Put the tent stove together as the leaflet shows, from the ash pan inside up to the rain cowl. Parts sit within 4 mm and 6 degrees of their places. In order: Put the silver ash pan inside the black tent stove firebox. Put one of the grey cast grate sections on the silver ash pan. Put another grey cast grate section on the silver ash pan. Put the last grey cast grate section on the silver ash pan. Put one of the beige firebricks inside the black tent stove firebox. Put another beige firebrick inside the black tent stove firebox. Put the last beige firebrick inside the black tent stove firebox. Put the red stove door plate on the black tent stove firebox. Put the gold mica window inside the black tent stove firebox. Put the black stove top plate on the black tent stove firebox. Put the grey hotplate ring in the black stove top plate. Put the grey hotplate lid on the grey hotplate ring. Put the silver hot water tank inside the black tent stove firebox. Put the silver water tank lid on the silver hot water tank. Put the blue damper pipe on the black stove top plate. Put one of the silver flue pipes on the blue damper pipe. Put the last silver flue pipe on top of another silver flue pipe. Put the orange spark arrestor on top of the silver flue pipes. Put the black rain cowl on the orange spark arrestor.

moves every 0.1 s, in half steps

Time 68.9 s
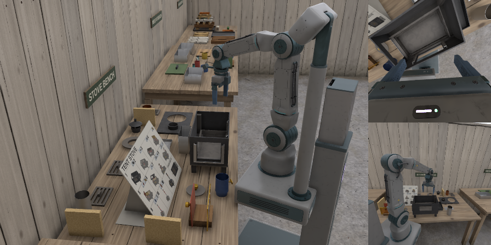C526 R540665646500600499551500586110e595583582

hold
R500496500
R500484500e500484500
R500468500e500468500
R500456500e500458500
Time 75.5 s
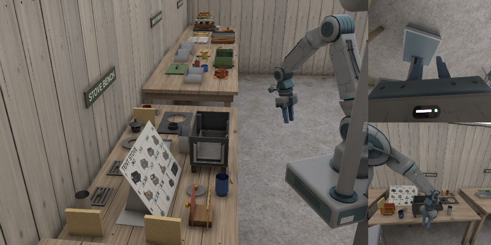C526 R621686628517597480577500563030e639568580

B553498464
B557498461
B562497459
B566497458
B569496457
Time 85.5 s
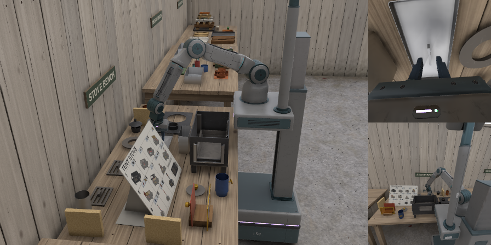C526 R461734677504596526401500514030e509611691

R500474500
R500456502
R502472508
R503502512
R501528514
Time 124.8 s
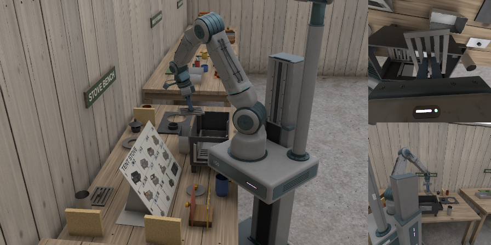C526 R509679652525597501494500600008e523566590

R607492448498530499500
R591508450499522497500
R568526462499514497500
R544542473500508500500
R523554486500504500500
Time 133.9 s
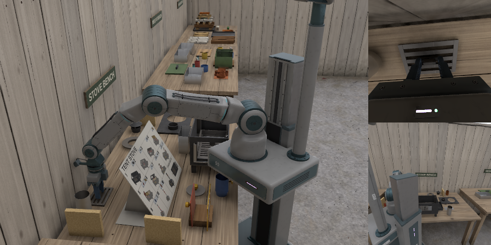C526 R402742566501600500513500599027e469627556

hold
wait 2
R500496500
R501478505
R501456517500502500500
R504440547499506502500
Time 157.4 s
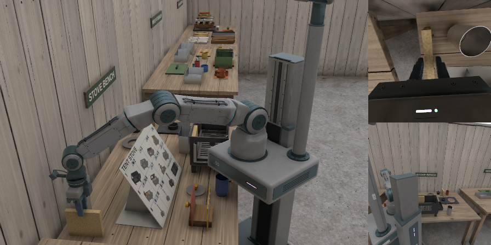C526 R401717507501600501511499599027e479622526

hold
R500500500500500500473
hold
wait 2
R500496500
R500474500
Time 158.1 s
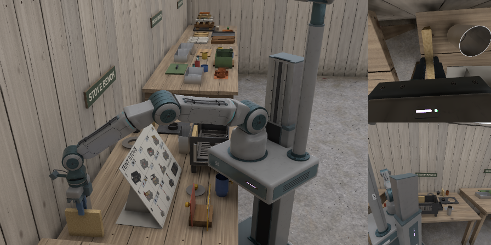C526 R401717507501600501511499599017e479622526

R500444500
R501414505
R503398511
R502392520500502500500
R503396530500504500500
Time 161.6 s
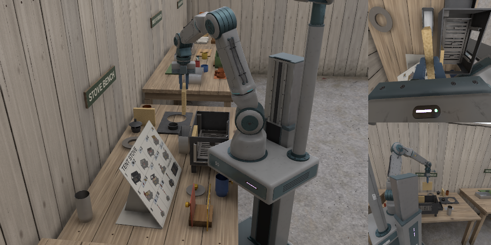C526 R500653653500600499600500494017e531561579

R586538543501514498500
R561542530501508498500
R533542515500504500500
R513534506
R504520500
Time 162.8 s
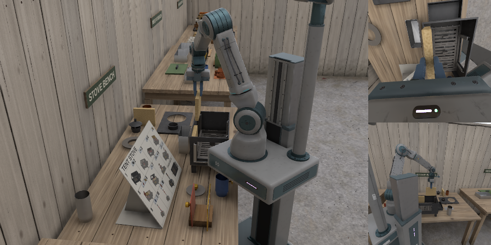C526 R514664660500600499599500486017e528563585

R498510496
R499510497
R500510500
R498510499
R498510499
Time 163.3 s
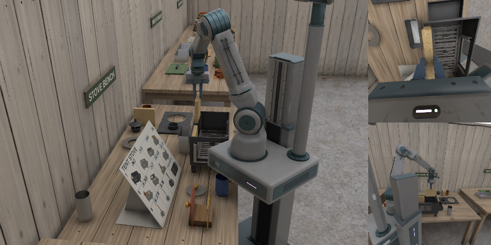C526 R514667660501600499599499486017e527564586

R499508497
R499506495
R498504492
R499502490
R499502490
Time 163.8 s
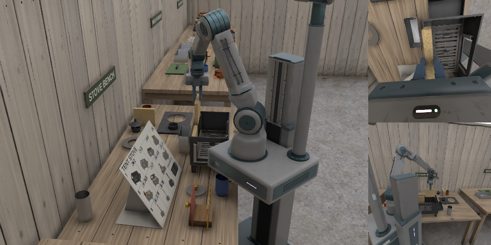C526 R513669658501600500599499486017e526564585

R498504492
R499508495
R499510497
R501510498
hold
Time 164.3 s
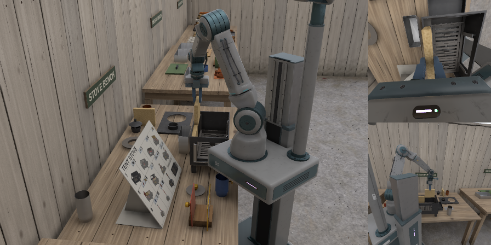C526 R513672657501600499599499486017e526564585

R500500500
hold
hold
R500512500
R500528500
R500552500499502502500
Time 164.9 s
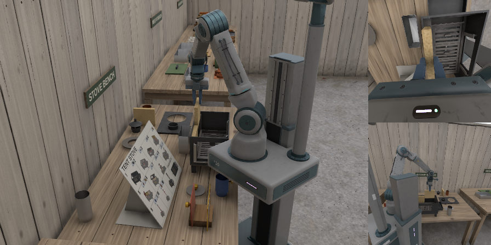C526 R513675657501600499599499486017e524565587

R500570500
R500574500501500503500
R500564500
R500544500500500500500
R498526499499500497500
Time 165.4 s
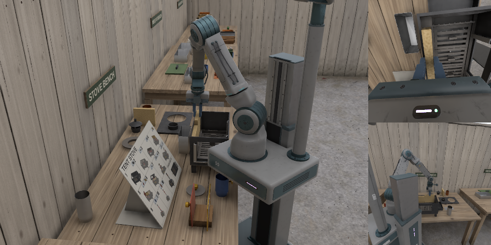C526 R513692657499600499599501486017e517571595

R498512499
R500504500501500498511
hold
hold
hold
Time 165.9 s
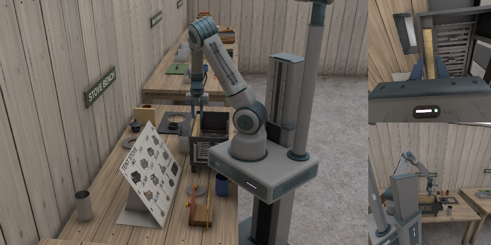C526 R513694657501600500599499486028e516572596

hold
R500498500
R500492500497500501500
R501476498493500500500
R500464496487500502500
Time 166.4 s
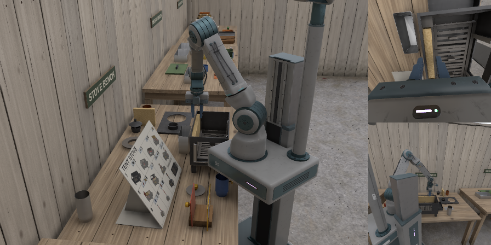C526 R513691657500600497599499486028e516571595

R498464492469500505500
R498468487452500506514
R498472487441500509500
R498476485438500509500
R498496487449500507500
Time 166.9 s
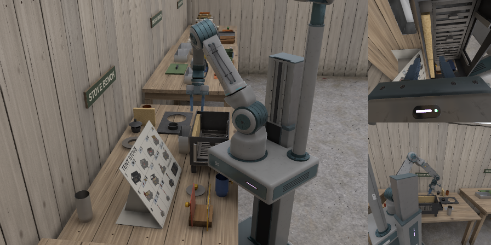C526 R512682654494590457599500486042e517577609

R498516492465500504500
R499516495482500503500
hold
hold
hold
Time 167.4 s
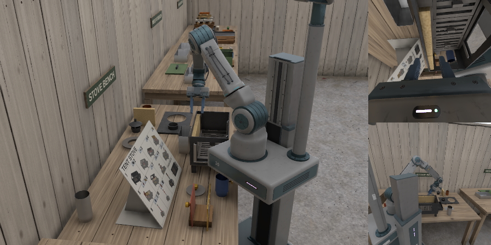C526 R512685653492581443599500486042e515584616

B500500501
B499500508
B497500522
B495500539
R498500499 B493500553
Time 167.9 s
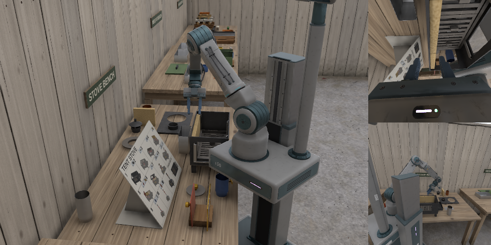C526 R507685649496581442600500494042e514584614

B492500563
B491499569
B490499573
B490499573
B491499568
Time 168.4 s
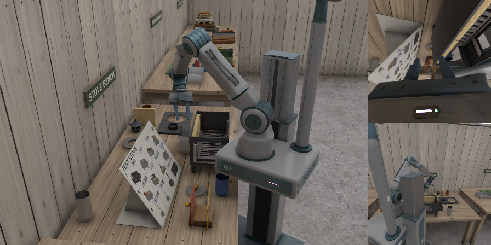C526 R494685633511581443598500520042e510584601

B493499560
B494500549
B495500536
B497500521
B497500508
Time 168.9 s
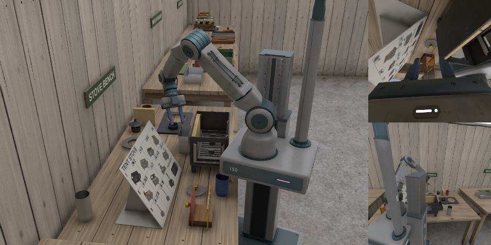C526 R488685623519582445594500533042e508584592

R501500502 B492500504
B481500509
B469499517
B459499524
R500500500 B450499528
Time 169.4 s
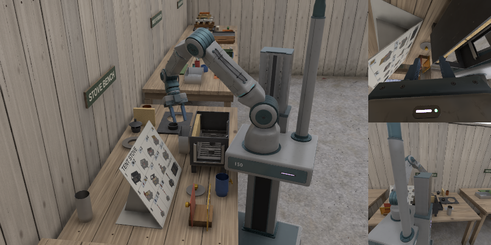C526 R492685631522582447592500539042e513584600

B443498531
B438498535
B435498536
B433498536
B433497537
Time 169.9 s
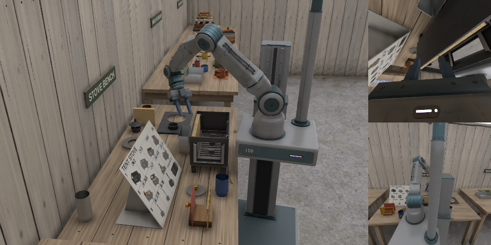C526 R499685651529582450586500550042e524584622

B437498536
R499500498 B442498531
B448498527
B456499524
B466499517
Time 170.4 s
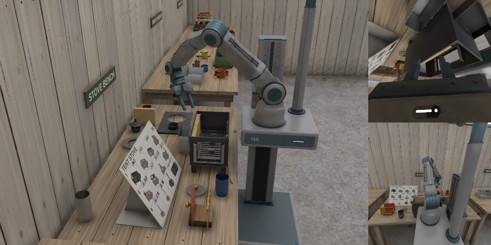C526 R503685668535581453580500560042e531584643

B477499512
B489499507
hold
hold
hold
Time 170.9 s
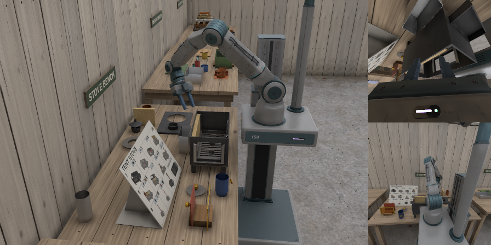C526 R503685671535582454579500561042e532584648

hold
R500498502
hold
hold
R499496502 B500500500
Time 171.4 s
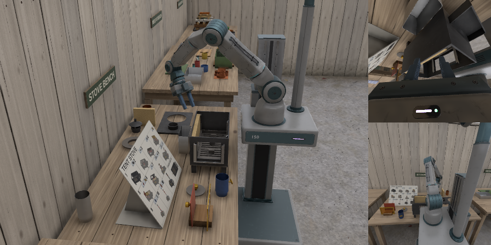C526 R503684671535581454579500561042e532584648

R488482511500506500500
R475470524500516500500
R454474542500532500500
R439488555500546500500
R433502563500556500500
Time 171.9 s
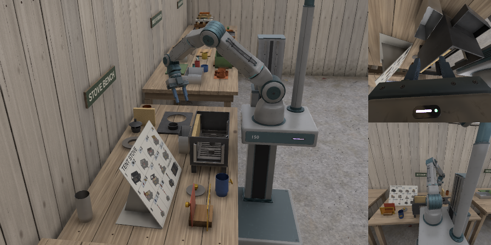C526 R492679681522582447593500538042e530586654

R432510561500560500500
R434514559500564500500
R436516558500566502500
R438516558500566502500
R439518555500566502500
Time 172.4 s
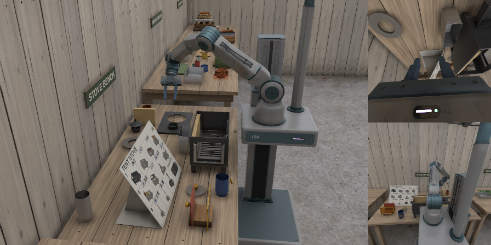C526 R475683697489582443598499479042e525594665

R439520555500568502500
R442520557500568500500
R442520559500568500500
R442522559502568501500
R442522561502566501500
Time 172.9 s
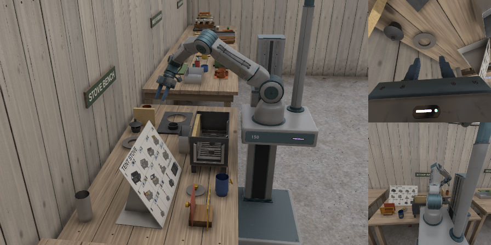C526 R460689713458582461568499426042e523599669

R443524563502566500500e482524494
R441526565502566500500e478530493
R439528566500566502500e478536493
R440532570500564502500
R441538571502560500500
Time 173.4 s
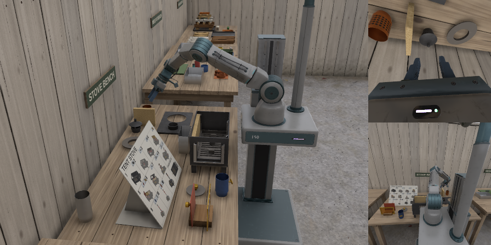C526 R444696731444582490515499401042e518608668

R442544569502552500500
R447550562502544501500
R461550544502530501500
R477542524502516501500
R490524511
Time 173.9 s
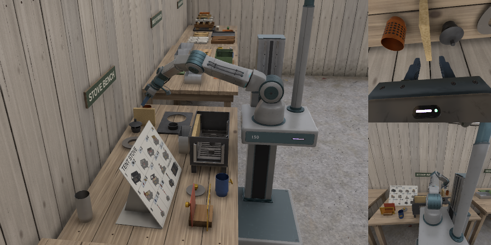C526 R434708744444582508487500401042e513624672

R499510504500502500500
R500500500
hold
R500502500
R502522501
R502540501
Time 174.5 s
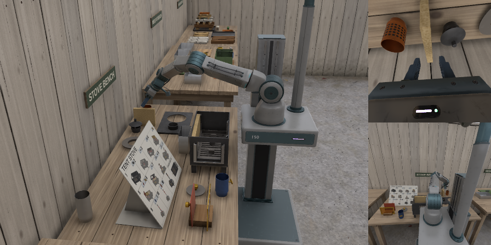C526 R434710744444582508486500401042e512626673

R502542501
R500530500500500500485
R500514500
hold
hold
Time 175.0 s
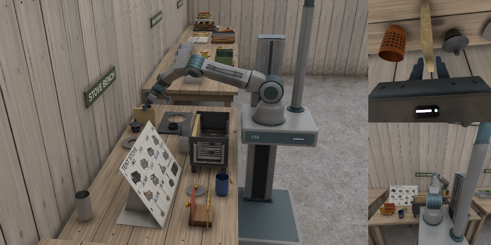C526 R434717744444582508486500401027e512630675

R500500498500500500473
hold
hold
hold
R500496500
R502474500
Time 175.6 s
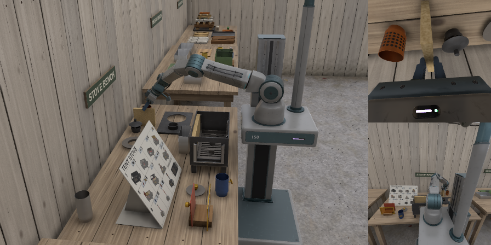C526 R434717744444582508486500401017e512629674

R503446497500498500500
R514420489500492502500e509446479
R528410479500484502500
R545410465500474500500
R560416451500462500500
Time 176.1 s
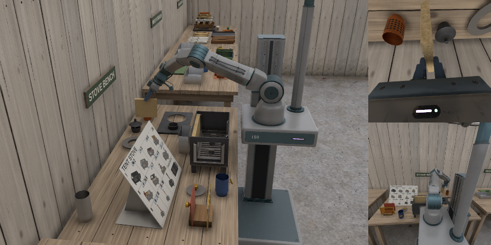C526 R440698739443582501498500400017e516614670

R569424445500450500500
R571434442500442500500
R571442442500438498500
R571448442500436498500
R569454445500434500500e524468505
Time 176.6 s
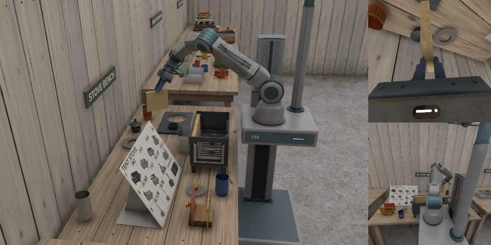C526 R458681724450582473548500412017e525596669

R570458447498432500500
R568460449498432500500
R569464451500432500500
R569464453500430500500
R567466453500430500500
